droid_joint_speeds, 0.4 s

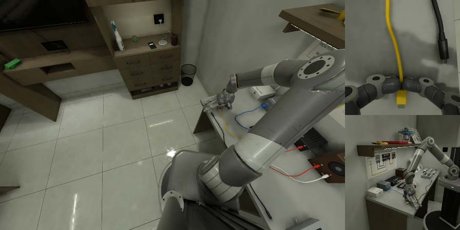R joints 40 40 36 109 -44 49 -98, 564 -94 3, 0 3 -100, -16 99 3, 1, tips 0 -15 157, 30 115 165, 0 9 160, -30 115 165. Torso joints 668. Base. Camera 7 168 741, 51 9 -86, 18 -98 0

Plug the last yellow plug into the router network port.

[0.01, -0.01, 0.01, 0.00, 0.01, 0.01, -0.01, 1.00, 0.000, 0.000, 0.000, 0.000, -0.023, 0.014, 0.000, 0.000, 0.000, 0.000, -0.016, 0.010, 0.000, 0.000, 0.000, 0.000]
